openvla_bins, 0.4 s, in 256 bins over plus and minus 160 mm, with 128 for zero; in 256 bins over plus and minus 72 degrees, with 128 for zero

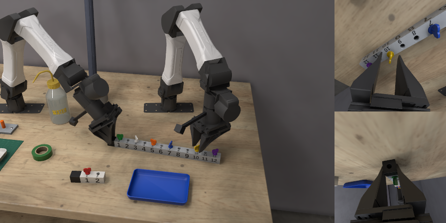R -195 94 1076, 59 74 34, 22 -55 81, 25. L 97 111 1012, -2 82 57, -52 -49 70, 32. Camera 710, 1 -82 -57

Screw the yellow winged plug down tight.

128 128 128 128 128 128 49 128 128 128 128 127 127 18
